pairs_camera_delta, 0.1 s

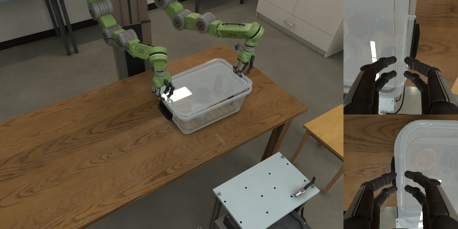R -39 -101 1447, 8 64 76, 84 -46 29, 16, tips 19 -16 146, 18 16 146, -18 16 146, -18 -16 146. L 391 -233 1572, -9 72 69, 84 -32 44, 16, tips 18 15 145, 18 -17 146, -18 -17 146, -18 15 146. Base. Camera 1939, 0 -69 -72

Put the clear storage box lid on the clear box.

R: position x=-1 y=+1 z=-2 rotation rx=+0.0 ry=+0.2 rz=-0.2 grip=-15 thumb thumb_x=+0 thumb_y=+22 thumb_z=-11 index index_x=+0 index_y=-30 index_z=-15 middle middle_x=+0 middle_y=-29 middle_z=-14 ring ring_x=+0 ring_y=+32 ring_z=-17 | L: position x=-2 y=+1 z=-2 rotation rx=+0.0 ry=+0.0 rz=-0.1 grip=-14 thumb thumb_x=+0 thumb_y=-22 thumb_z=-12 index index_x=+0 index_y=+29 index_z=-14 middle middle_x=+0 middle_y=+30 middle_z=-15 ring ring_x=+0 ring_y=-30 ring_z=-16 | base forward=-18 left=+30 turn_left=-1.4
